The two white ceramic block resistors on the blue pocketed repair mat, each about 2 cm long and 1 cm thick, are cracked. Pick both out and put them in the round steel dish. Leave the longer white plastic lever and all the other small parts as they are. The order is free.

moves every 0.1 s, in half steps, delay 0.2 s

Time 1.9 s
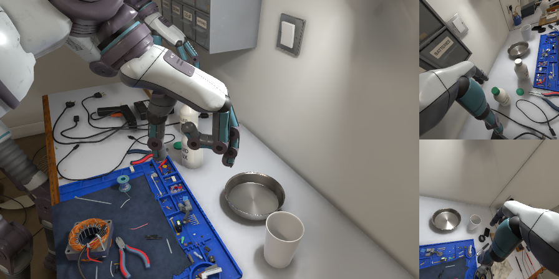C535 R491572340502600499600498491053t522506653i522605654m508554593e377545271 L472587467500600500405500531119t521514652i530370654m506370654e395607544

R439560578502478500500t502511486i503491484
R442564576500478500500t502510484i502491490
R444566574500478500500t502506487i502491496
R446568573500478500500t500506492i501490499
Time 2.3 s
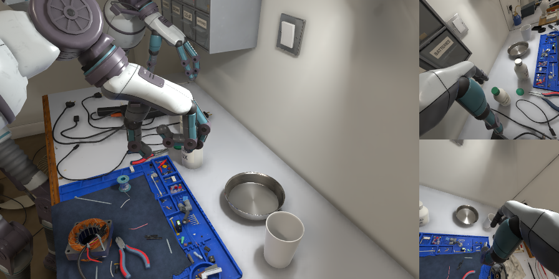C535 R479583356502600500600498506032t524520641i525591636m508554593e374551271 L472587467500600500405500531119t521514652i530370654m506370654e395607544

R446572571502478500500t500508496i501490500
R447574567502478500500t500510499i501489500
R449578565502478498500t500508500i500495500
R449578565500478498500t500507500i500495500
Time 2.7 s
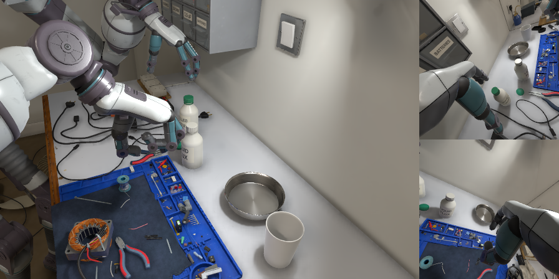C535 R469597370503600500598497521017t524529633i526579635m508554593e372559273 L472587467500600500405500531119t521514652i530370654m506370654e395607544

R452578561500480500500t500508500i500498500
R459570552500484500500t500508500
R469560542t501501498i501495498m500500499
R480540527t500497500i500499500m500501500
